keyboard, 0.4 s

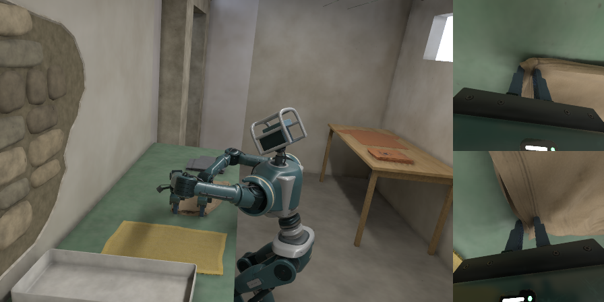R -43 850 1533, 1 99 15, 6 -15 99, 21. L -179 850 1536, 0 98 17, 6 -17 98, 19. Base. Camera 866, 3 31 95, 100 -10 0

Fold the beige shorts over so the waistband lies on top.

R> w5 i1 x11 L> w4 x9
